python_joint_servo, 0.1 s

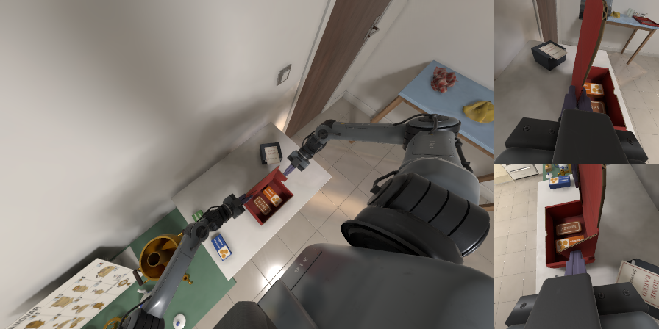R joints -13 72 -27 94 -49 25 1, 265 -364 174, 3 71 -71, 100 -4 0, 0. L joints 29 20 -80 82 -26 7 20, 312 -153 168, -7 -90 -43, -100 9 -3, 8. Torso joints 656. Base. Head -43 68. Camera 202 -39 964, 27 -26 -93, -68 -73 0
right.servo_j([-0.232, 1.260, -0.478, 1.634, -0.849, 0.443, 0.018])
right.gripper.move(0.000)
left.servo_j([0.513, 0.345, -1.394, 1.423, -0.454, 0.118, 0.351])
left.gripper.move(0.008)
torso.move(0.656)
base.move(0.000, 0.000, 0.000)
head.move(-0.752, 1.186)

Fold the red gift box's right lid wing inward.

right.servo_j([-0.277, 1.260, -0.476, 1.658, -0.810, 0.429, 0.020])
left.servo_j([0.471, 0.373, -1.418, 1.485, -0.352, 0.056, 0.235])
left.gripper.move(0.000)
